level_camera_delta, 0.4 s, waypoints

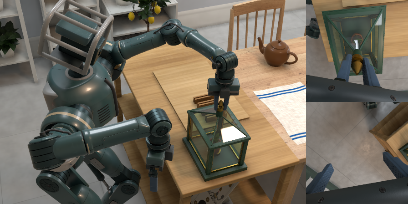R 14 986 811, 0 100 0, 19 0 98, 110. L 256 1047 1179, 0 100 0, 100 0 1, 24. Base. Camera 1321, 0 66 75, 100 0 0

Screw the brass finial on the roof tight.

R500500500 L500500500500595500476 B500500500
